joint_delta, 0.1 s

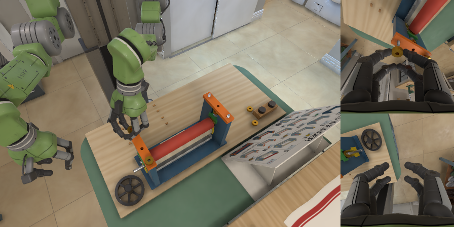R joints 20 0 97 13 124 143 -155, 516 -357 263, 0 1 -100, -20 -98 -1, 33, tips 18 -25 147, 18 24 146, -18 24 147, -18 -24 146. L joints -34 22 36 70 134 141 14, 530 -151 263, 17 -30 -94, 87 50 0, 20, tips 18 17 146, 18 -18 146, -18 -8 143, -18 7 143. Torso joints 829. Base. Camera 851 -181 800, -48 26 -83, 51 86 -3

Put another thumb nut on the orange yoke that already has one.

R500500500500500500500499t500500500i500500500m500500500r500500500 L502495488512514482516485t500493497i500511497m500501499r500499500 B500500500
